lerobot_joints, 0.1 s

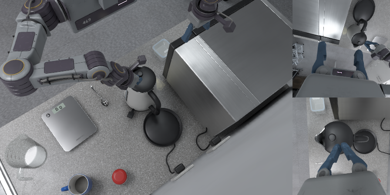R joints 106 39 81 115 52 -17 69, 355 -46 260, 1 54 -84, 97 21 15, 0. L joints 155 0 34 74 71 -75 -39, 399 146 459, 0 0 -100, 0 -100 0, 72. Torso joints 656. Base. Camera 668 -270 1077, -27 24 -93, 58 81 4
{"right_j1.pos": 106.2, "right_j2.pos": 39.3, "right_j3.pos": 80.9, "right_j4.pos": 115.4, "right_j5.pos": 52.1, "right_j6.pos": -17.3, "right_j7.pos": 69.2, "right_grip.pos": 0, "left_j1.pos": 155.1, "left_j2.pos": 0.4, "left_j3.pos": 34.3, "left_j4.pos": 74.1, "left_j5.pos": 71.3, "left_j6.pos": -75.2, "left_j7.pos": -39.1, "left_grip.pos": 100, "t1.pos": 656.1, "forward.pos": 0.0, "left.pos": 0.0, "turn_left.pos": 0.0}

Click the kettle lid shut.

{"right_j1.pos": 99.7, "right_j2.pos": 44.4, "right_j3.pos": 80.6, "right_j4.pos": 120.9, "right_j5.pos": 46.7, "right_j6.pos": -11.9, "right_j7.pos": 75.3, "right_grip.pos": 0, "left_j1.pos": 155.1, "left_j2.pos": 0.4, "left_j3.pos": 34.3, "left_j4.pos": 74.1, "left_j5.pos": 71.3, "left_j6.pos": -75.1, "left_j7.pos": -39.0, "left_grip.pos": 100, "t1.pos": 656.2, "forward.pos": -0.1, "left.pos": 0.0, "turn_left.pos": 0.0}
